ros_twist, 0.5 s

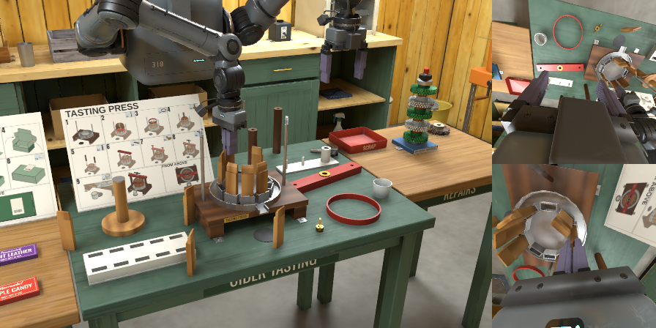R 378 50 952, 0 0 -100, -95 -31 0, 6. L 518 315 1175, 0 0 -100, 0 -100 0, 94. Base. Camera 1594 -433 1518, -83 36 -42, 40 92 1

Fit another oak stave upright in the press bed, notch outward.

right_twist: {linear: {x: 0.000, y: 0.000, z: 0.000}, angular: {x: 0.00, y: 0.00, z: 0.00}}
right_gripper: {position: 0.021}
left_twist: {linear: {x: 0.000, y: 0.000, z: 0.000}, angular: {x: 0.00, y: 0.00, z: 0.00}}
left_gripper: {position: 0.094}
cmd_vel: {linear: {x: 0.000, y: 0.000}, angular: {z: 0.000}}
